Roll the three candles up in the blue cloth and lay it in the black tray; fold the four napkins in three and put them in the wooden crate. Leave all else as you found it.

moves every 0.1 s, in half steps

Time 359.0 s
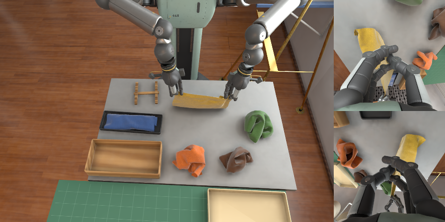C558 R502727417519597486505513599000t500504642i523494643m500516650r477497643e435644481 L563733416478597488494487401000t500501643i523508642m500488650r477507643e626649483

R496536462500502502500 L498534460498498496500
R496536462 L496536460
R498536462498500502500 L498536462
R498534462 L498534462500500498500
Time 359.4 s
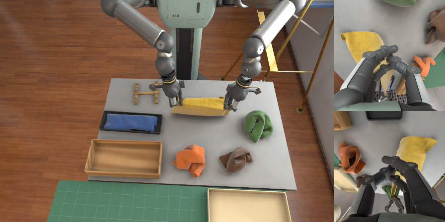C558 R502735408518597486505514599000t500504642i523494643m500516650r477497643e441649477 L563741407480597488494486401000t500501643i523508642m500488650r477507643e620653477

R496534462 L498534462
R496536462 L496534462498500498500
R498534464500500502500 L498532466e465516476
R498528470 L498528468498500498500
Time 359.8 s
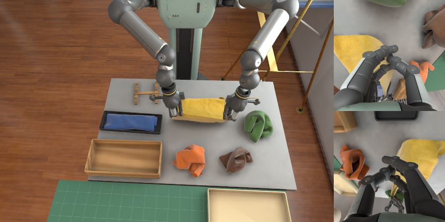C558 R501743399517598486505513599000t500504642i523494643m500516650r477497643e447655472 L562749398481597488494486401000t500501643i523508642m500488650r477507643e613657472

R499520478 L499520476
R497514484 L497514486
L498506494
hold
